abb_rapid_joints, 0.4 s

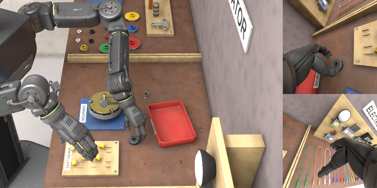R joints 141 54 -121 90 99 -71 32, 561 -308 342, 0 0 -100, 100 0 0, 81, tips 13 -10 103, 18 89 104, 3 90 105, -11 90 102, -24 88 86. L joints 98 25 -114 94 62 -45 61, 579 23 45, 0 0 -100, -90 43 0, 48, tips 12 -9 105, 20 -69 105, 5 -70 105, -8 -34 51, -18 -33 47. Torso joints 634. Base. Camera 979 -905 1235, -27 66 -70, 92 39 1
T_ROB_R: MoveAbsJ [141.4,53.9,-120.7,90.0,98.8,-71.2,32.4], vmax, fine, tool0;
T_ROB_R: g_MoveTo 80.6;
T_ROB_R: Set_thumb [12.5,-10.4,103.3];
T_ROB_R: Set_index [17.7,89.0,104.3];
T_ROB_R: Set_middle [3.3,89.6,105.3];
T_ROB_R: Set_ring [-10.5,89.9,102.2];
T_ROB_R: Set_little [-23.7,87.8,85.8];
T_ROB_L: MoveAbsJ [98.1,25.0,-113.8,94.3,61.8,-45.3,60.7], vmax, fine, tool0;
T_ROB_L: g_MoveTo 48.2;
T_ROB_L: Set_thumb [12.1,-8.7,104.8];
T_ROB_L: Set_index [20.3,-69.3,105.4];
T_ROB_L: Set_middle [5.2,-69.7,105.4];
T_ROB_L: Set_ring [-7.9,-34.0,51.5];
T_ROB_L: Set_little [-18.1,-32.6,46.9];
Set_torso [633.7];
Set_base [0.0,0.0,0.0];

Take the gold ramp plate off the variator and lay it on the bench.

T_ROB_R: MoveAbsJ [141.4,53.9,-120.7,90.1,98.8,-71.2,32.5], vmax, fine, tool0;
T_ROB_L: MoveAbsJ [109.6,35.1,-112.2,111.9,67.3,-52.5,62.7], vmax, fine, tool0;
T_ROB_L: g_MoveTo 48.8;
T_ROB_L: Set_thumb [12.2,-7.8,104.7];
T_ROB_L: Set_index [20.2,-69.5,105.4];
T_ROB_L: Set_middle [5.2,-69.9,105.4];
T_ROB_L: Set_ring [-7.9,-34.0,55.5];
T_ROB_L: Set_little [-18.2,-32.8,49.7];
Set_base [0.0,-0.1,0.0];
